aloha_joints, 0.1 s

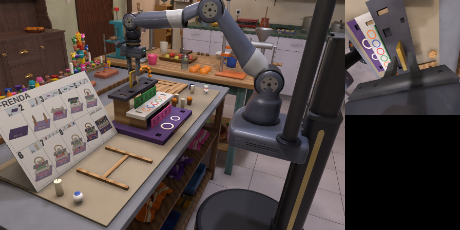R joints -9 50 46 1 84 -80, 645 99 244, 0 1 -100, 100 -1 0, 30. Torso joints 502. Base. Camera 14 1088 595, 36 -83 -44, -91 -41 4
[-0.163, 0.872, 0.805, 0.009, 1.458, -1.404, 0.28, 0.502, 0.000, 0.000, 0.000]

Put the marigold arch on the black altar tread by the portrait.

[-0.138, 0.836, 0.789, 0.000, 1.472, -1.428, 0.28, 0.502, 0.000, 0.000, 0.000]
